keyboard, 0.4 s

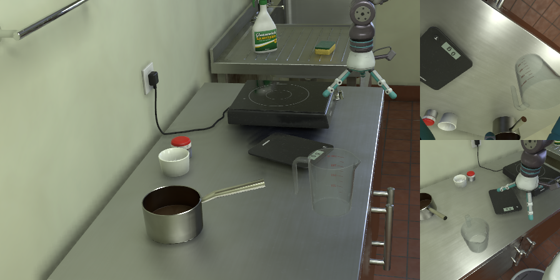R 353 672 1650, 0 100 0, -27 0 -96, 119, tips 0 -101 100, 86 50 102, -86 50 102. Camera 913, -3 42 90, 100 8 0

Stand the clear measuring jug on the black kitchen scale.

> a28 f10 s47 q14 j1 thumb 0 9 7 index -5 -3 4 middle 5 -3 4
